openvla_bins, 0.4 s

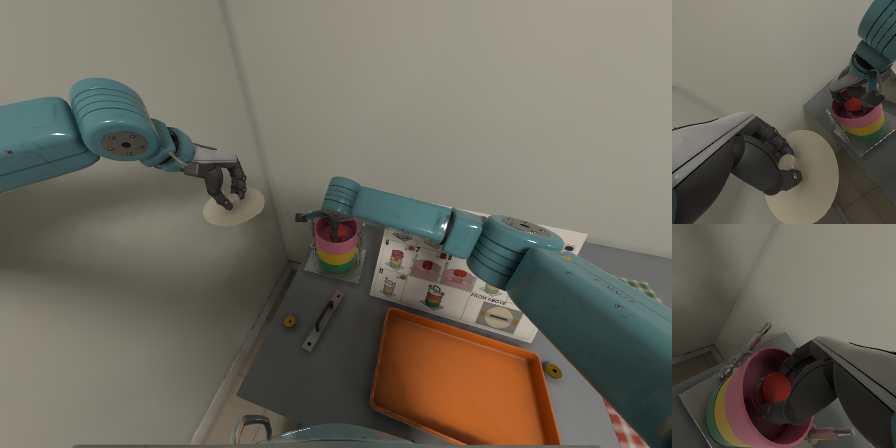R -1 13 642, 1 70 72, 2 -72 70, 45, tips 15 16 125, 20 75 125, 4 76 125. L -217 -54 471, 0 69 72, -26 69 -67, 20, tips 16 -28 124, 22 -63 125, 4 -62 125. Base. Head 0 46. Camera 629, 0 -69 -72

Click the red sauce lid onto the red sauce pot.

128 129 130 128 128 128 80 128 128 128 128 128 128 128 128 128 128 128 128 128 128 128 14 128 128 128 128 128 128 128 128 128 128 128 128 128 128
